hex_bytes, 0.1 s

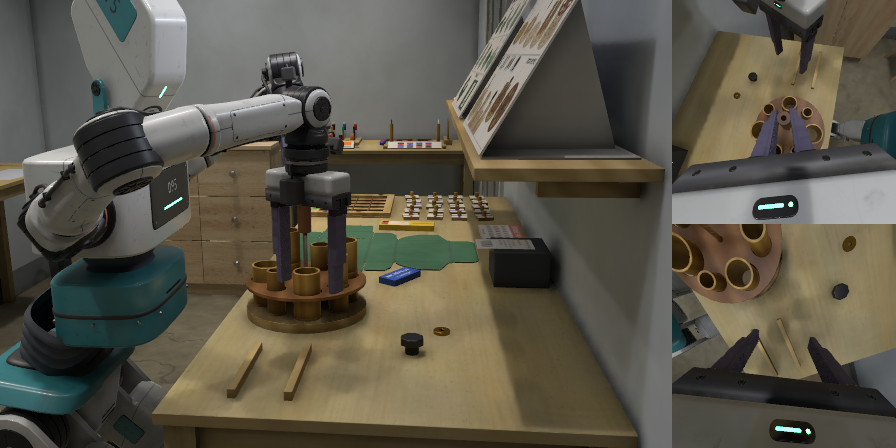R -46 330 1043, 0 100 -1, 79 0 -61, 92. L -60 235 1244, 15 82 -55, -97 0 -25, 21. Base. Camera 458, 0 23 97, 100 2 0

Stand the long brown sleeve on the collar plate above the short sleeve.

8008008008008008004867BE7FF85F800800800EA0800800800
